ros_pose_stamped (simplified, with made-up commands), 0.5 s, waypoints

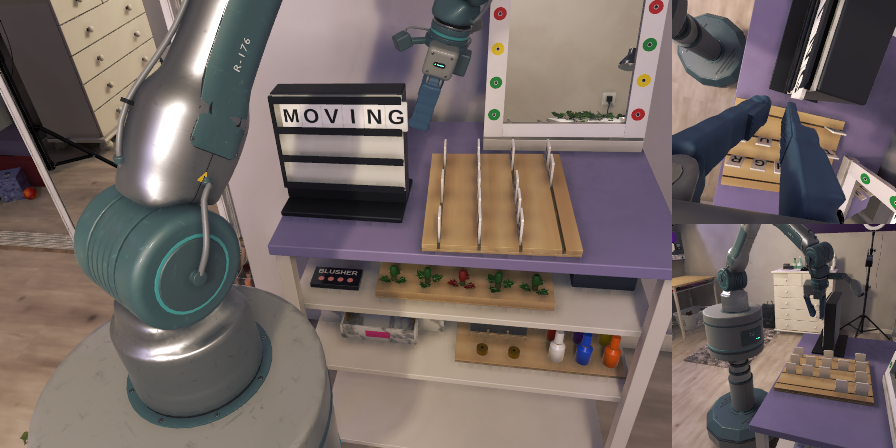R 592 25 204, -13 28 -95, 92 40 0, 18. Camera -179 -437 638, 60 54 -58, 61 -79 -11
pose: {position: {x: 0.5918, y: 0.0254, z: 0.2045}, orientation: {x: -0.541, y: -0.827, z: -0.083, w: 0.130}}
gripper: {position: 0.0180}

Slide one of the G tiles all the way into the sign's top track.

pose: {position: {x: 0.5827, y: 0.0456, z: 0.2041}, orientation: {x: -0.541, y: -0.826, z: -0.084, w: 0.132}}
